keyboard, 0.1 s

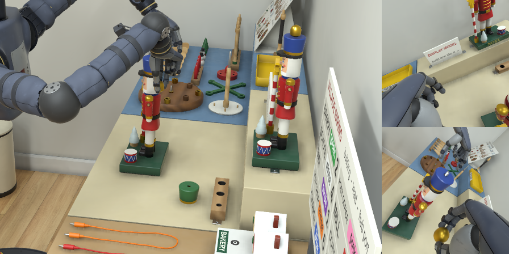R -51 642 1628, 0 100 0, 28 0 96, 21, tips 15 27 124, 24 64 126, 7 62 125, -10 43 56, -22 42 51. L -47 642 1907, -1 97 -24, -100 0 1, 47, tips 15 -4 124, 15 -89 125, 6 -43 74, -10 -40 66, -22 -39 60. Base. Camera 953, 2 42 90, 100 -5 0

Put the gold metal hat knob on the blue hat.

R> a4 r15 w18 q4 x15
